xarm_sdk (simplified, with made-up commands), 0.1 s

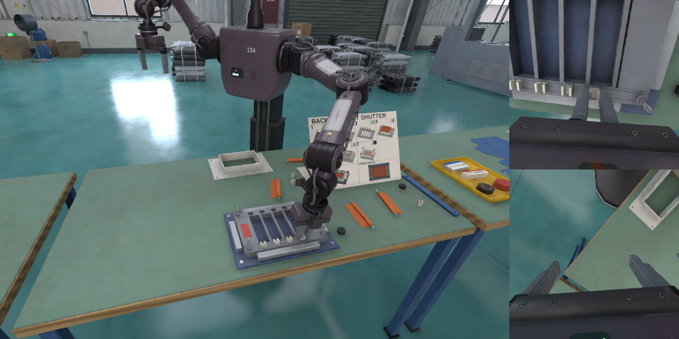R 344 -294 1212, 0 0 -100, 0 100 0, 110. L 526 458 845, 1 -12 -99, -71 70 -9, 15. Base. Camera 1105 600 1449, -74 -41 -54, -50 87 3
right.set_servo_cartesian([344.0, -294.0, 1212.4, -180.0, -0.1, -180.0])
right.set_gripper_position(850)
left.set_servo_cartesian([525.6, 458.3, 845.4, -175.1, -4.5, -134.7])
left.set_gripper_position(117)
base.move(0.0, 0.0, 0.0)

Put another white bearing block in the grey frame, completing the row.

right.set_servo_cartesian([343.7, -293.7, 1212.7, -180.0, -0.1, -180.0])
left.set_servo_cartesian([525.4, 456.9, 843.1, -179.5, -0.1, -134.5])
left.set_gripper_position(0)
base.move(0.0, 0.1, 0.0)
